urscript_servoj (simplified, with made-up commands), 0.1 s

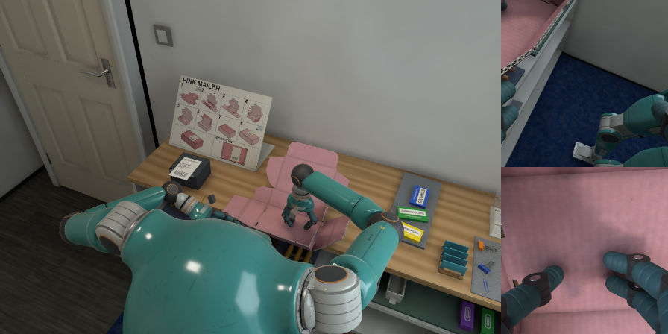R joints 75 29 -69 84 70 -86 -22, 476 -32 840, 6 1 -100, 0 100 1, 35, tips 0 -27 146, 12 24 146, -12 26 146. L joints 11 58 -21 115 111 -60 38, 309 149 870, -2 -88 -48, -94 -15 31, 117, tips 0 68 146, 12 -67 147, -12 -67 147. Torso joints 486. Base. Camera -424 -283 1890, 68 33 -65, 42 -91 -1
right: servoj([1.3048, 0.5092, -1.1972, 1.4728, 1.2136, -1.4977, -0.3768])
right: rq_move(185)
right: set_thumb([0.000, -0.027, 0.146])
right: set_index([0.012, 0.024, 0.146])
right: set_middle([-0.012, 0.026, 0.146])
left: servoj([0.1841, 1.0081, -0.3705, 2.0047, 1.9334, -1.0518, 0.6590])
left: rq_move(18)
left: set_thumb([0.000, 0.068, 0.146])
left: set_index([0.012, -0.067, 0.147])
left: set_middle([-0.012, -0.067, 0.147])
set_torso([0.486])
set_base([0.000, 0.000, 0.0000])

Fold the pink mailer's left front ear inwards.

right: servoj([1.2976, 0.5010, -1.2127, 1.4650, 1.1956, -1.4893, -0.3715])
right: rq_move(163)
right: set_thumb([0.000, -0.028, 0.146])
right: set_index([0.012, 0.042, 0.150])
right: set_middle([-0.012, 0.027, 0.146])
left: servoj([0.2918, 0.9887, -0.3879, 1.9660, 1.9338, -1.0733, 0.7216])
left: rq_move(5)
left: set_thumb([0.000, 0.071, 0.146])
left: set_index([0.012, -0.071, 0.146])
left: set_middle([-0.012, -0.070, 0.146])
set_torso([0.485])
